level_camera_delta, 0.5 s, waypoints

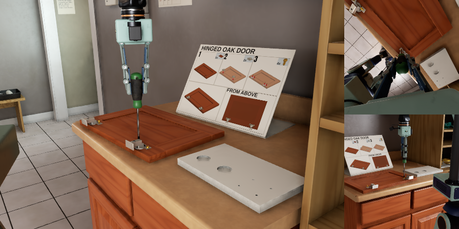R -106 185 894, -1 100 -3, 98 1 19, 31. Base. Camera 378, -1 29 96, 100 3 0

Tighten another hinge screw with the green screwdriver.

R500493500501487500492 B500500500
